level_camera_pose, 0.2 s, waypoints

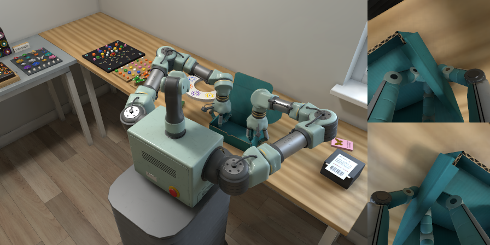R 298 1005 1008, 0 100 0, -79 0 62, 9, tips 0 -25 145, 5 -3 145, -5 -3 145. L 152 998 1121, -1 100 1, -78 -1 62, 9, tips 0 24 145, 6 -3 138, -6 -3 138. Base. Camera 1032, -2 66 75, 100 3 0
R575751502500600500421500562009t500500500i500500500m500500500 L538749530499600501422499562009t500500500i500500500m500500500 B500500500

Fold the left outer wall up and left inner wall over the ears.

R574751502501600499422501562024t500520491i471490477m528491478 L538750530499600501422499562000t500480491i492505494m508504494
